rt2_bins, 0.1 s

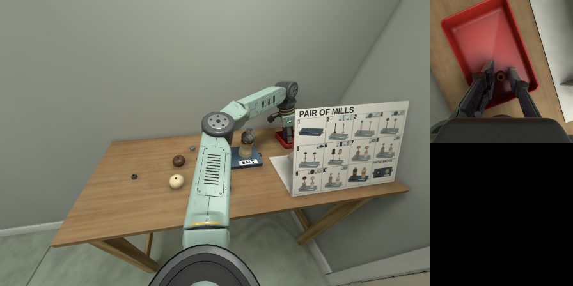R 729 -467 889, -13 -34 -93, -94 35 0, 25. Base. Head -9 41. Camera 239 -13 1339, 74 -12 -66, -16 -99 0

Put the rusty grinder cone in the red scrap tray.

0 128 128 128 128 128 128 188 128 128 128 128 128
